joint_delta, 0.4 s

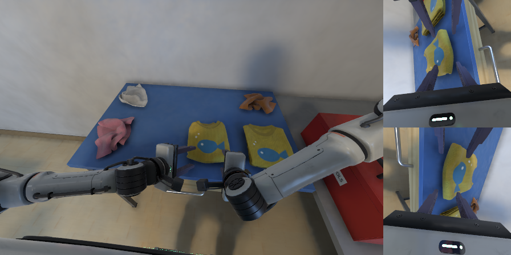R joints 87 21 -126 129 -157 88 36, 425 -88 826, 70 0 -71, 71 0 70, 58. L joints 38 46 -78 130 7 -57 -10, 427 38 829, 62 -46 -63, -71 0 -70, 58. Torso joints 350. Base. Head 6 49. Camera 148 8 1317, 66 7 -75, 10 -99 0

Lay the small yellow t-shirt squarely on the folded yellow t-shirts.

R500507498459493459481500 L514490505454520533487500 E499500
